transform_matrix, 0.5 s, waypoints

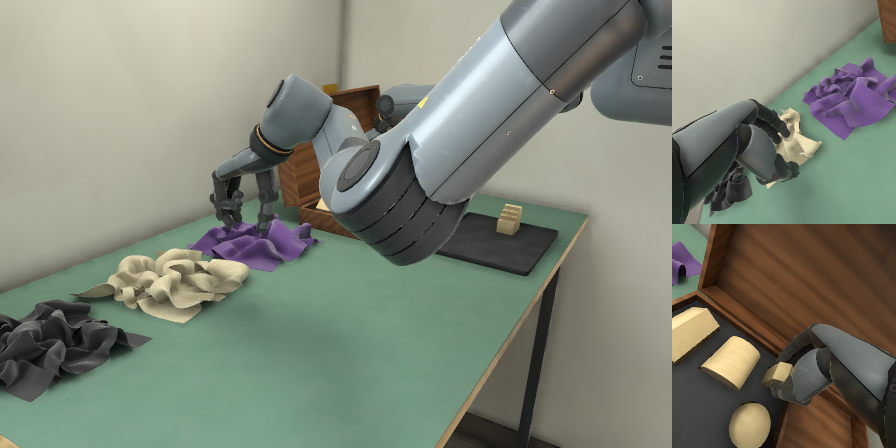R 678 -435 846, -6 0 -100, 100 0 -6, 25, tips 17 25 123, 25 67 125, 6 67 125, -14 43 56. L 606 71 909, 1 -2 -100, -100 -1 -1, 40, tips 17 -18 124, 26 -75 124, 6 -75 125, -13 -40 66. Base. Camera 42 745 1224, 48 -81 -34, -85 -52 4
right matrix: -0.002 0.998 -0.064 0.678 1.000 0.002 -0.003 -0.435 -0.003 -0.064 -0.998 0.846; gripper: 0.025; thumb: 0.017 0.025 0.123; index: 0.025 0.067 0.125; middle: 0.006 0.067 0.125; ring: -0.014 0.043 0.056
left matrix: 0.013 -1.000 0.008 0.606 -1.000 -0.013 -0.018 0.071 0.018 -0.007 -1.000 0.909; gripper: 0.040; thumb: 0.017 -0.018 0.124; index: 0.026 -0.075 0.124; middle: 0.006 -0.075 0.125; ring: -0.013 -0.040 0.066
base: 0.000 0.000 0.000

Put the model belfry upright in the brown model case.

right matrix: -0.002 0.998 -0.063 0.678 1.000 0.002 -0.003 -0.436 -0.003 -0.063 -0.998 0.837; gripper: 0.011; thumb: 0.018 0.037 0.121; index: 0.024 0.062 0.123; middle: 0.006 0.061 0.123; ring: -0.013 0.043 0.056
left gripper: 0.041
